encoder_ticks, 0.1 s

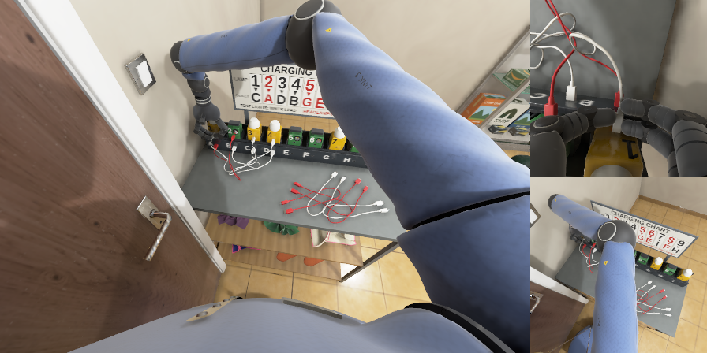R joints 98 -12 -114 60 -71 20 76, 838 267 99, -1 0 -100, 5 100 0, 5, tips 0 -15 158, 15 12 160, -15 14 160. Torso joints 702. Base. Camera 134 2 711, 62 2 -79, 3 -100 0
3167,1915,752,2731,1235,2272,2910,5,0,-15,158,15,12,160,-15,14,160,702,0,0,2048

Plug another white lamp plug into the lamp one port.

3167,1915,752,2730,1235,2273,2910,28,0,-27,159,15,25,160,-15,25,160,702,0,0,2048
